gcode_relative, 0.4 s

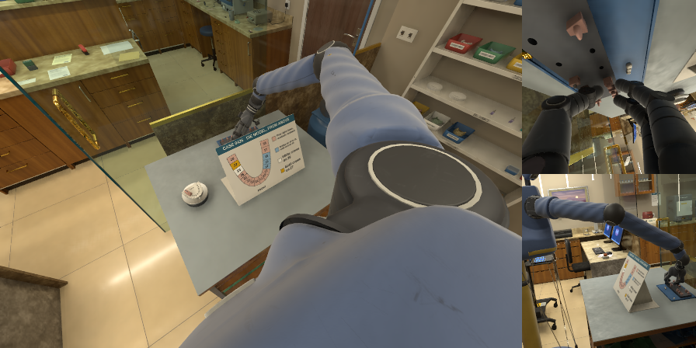R 846 -580 932, 14 63 -76, -82 51 27, 17, tips 0 -21 177, 15 19 178, -15 19 178. Base. Head -45 52. Camera 111 -64 1728, 43 -43 -79, -71 -71 0

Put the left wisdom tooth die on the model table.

G91 G1 X-0.8 Y0.4 Z-5.9 A0.0 B0.0 C0.1 S17.1
